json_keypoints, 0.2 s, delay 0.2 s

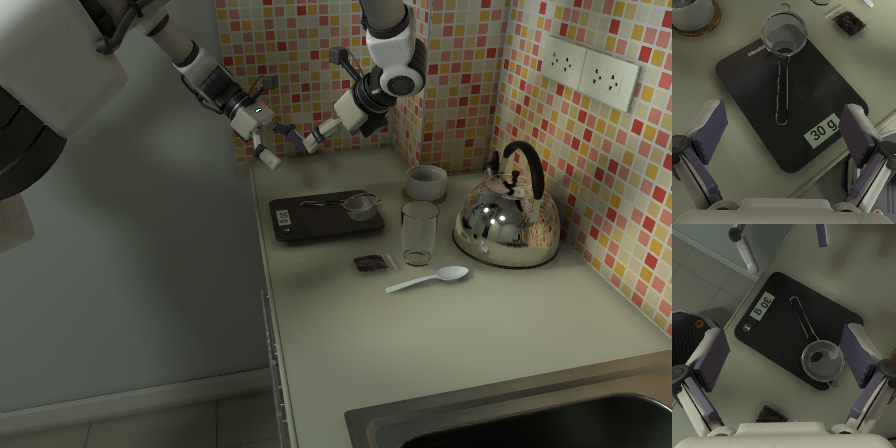R 638 -175 200, 15 70 -70, 98 -20 0, 96. L 675 -57 127, 11 -79 -60, -99 -13 0, 96. Camera -71 -660 537, 71 48 -51, 55 -84 -2
{"right": {"points": [620.6, -259.7, 283.6, 581.7, -163.5, 200.0, 695.1, -187.2, 200.3]}, "left": {"points": [661.8, 37.8, 199.3, 617.2, -64.7, 126.8, 732.2, -49.4, 127.1]}}

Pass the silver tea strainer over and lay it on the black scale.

{"done": true}
